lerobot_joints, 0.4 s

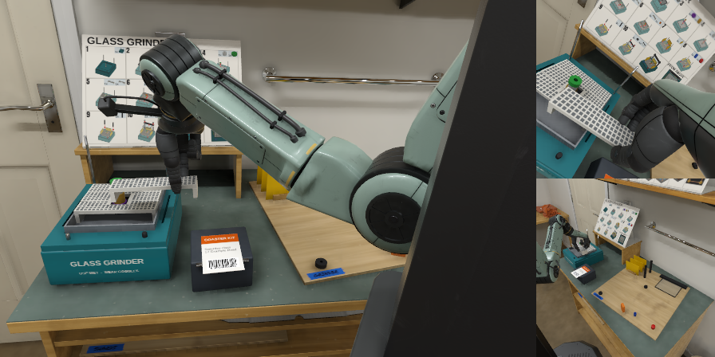R joints -88 13 101 -29 -90 46, 185 542 201, 1 0 -100, 81 59 0, 35, tips 20 30 149, 30 84 150, 8 83 150, -13 52 68. Torso joints 797. Base. Camera -291 122 509, 81 38 -44, 44 -90 5
{"j1.pos": -88.1, "j2.pos": 12.9, "j3.pos": 101.4, "j4.pos": -28.8, "j5.pos": -89.7, "j6.pos": 45.9, "grip.pos": 30, "thumb_x.pos": 19.8, "thumb_y.pos": 29.8, "thumb_z.pos": 148.7, "index_x.pos": 30.3, "index_y.pos": 83.8, "index_z.pos": 149.6, "middle_x.pos": 8.2, "middle_y.pos": 83.5, "middle_z.pos": 149.7, "ring_x.pos": -13.5, "ring_y.pos": 51.6, "ring_z.pos": 67.5, "t1.pos": 797.2, "forward.pos": 0.0, "left.pos": 0.0, "turn_left.pos": 0.0}

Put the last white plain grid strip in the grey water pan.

{"j1.pos": -94.1, "j2.pos": 21.3, "j3.pos": 85.2, "j4.pos": -31.7, "j5.pos": -86.0, "j6.pos": 56.0, "grip.pos": 17, "thumb_x.pos": 20.9, "thumb_y.pos": 47.3, "thumb_z.pos": 144.6, "index_x.pos": 29.7, "index_y.pos": 76.0, "index_z.pos": 147.8, "middle_x.pos": 7.6, "middle_y.pos": 74.0, "middle_z.pos": 146.8, "ring_x.pos": -13.4, "ring_y.pos": 50.8, "ring_z.pos": 68.0, "t1.pos": 797.2, "forward.pos": 0.0, "left.pos": 0.0, "turn_left.pos": 0.0}
